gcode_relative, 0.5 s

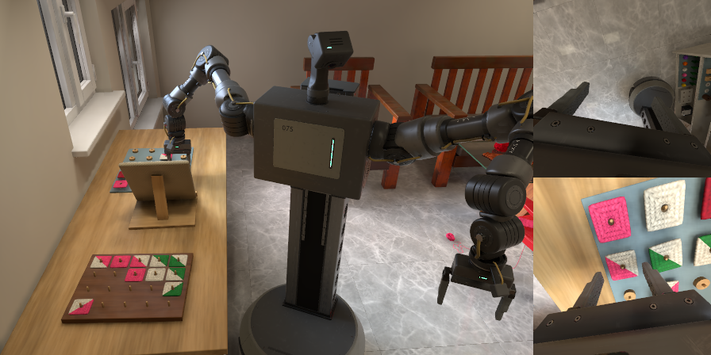R -129 -637 52, 0 0 -100, 45 -89 1, 68. L 446 482 229, 0 0 -100, 0 -100 0, 110. Base. Camera 1224 287 947, -80 -31 -51, -36 93 1

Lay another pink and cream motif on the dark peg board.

T1 G91 G1 X0.9 Y-0.6 Z-19.5 A0.1 B0.5 C-1.0 S68.3
